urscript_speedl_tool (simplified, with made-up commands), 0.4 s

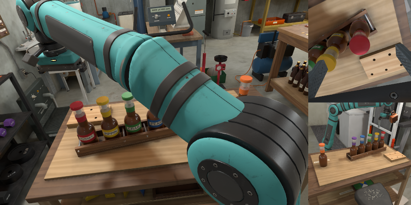R -290 282 525, 0 100 0, -100 0 8, 110. Camera 553, -5 56 83, 100 8 0

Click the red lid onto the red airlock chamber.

speedl(in_tool([0.001, 0.000, -0.035, 0.00, 0.00, 0.00]), a=5)
rq_move(0)
